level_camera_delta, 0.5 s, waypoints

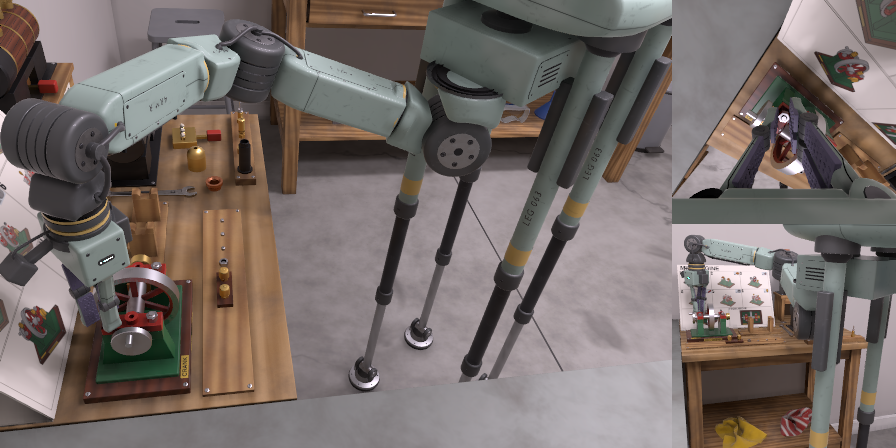R -233 549 442, 0 100 0, -75 0 66, 14. Base. Camera 666, 6 65 76, 100 -9 0

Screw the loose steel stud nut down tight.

R498500504500587500496 B500501500
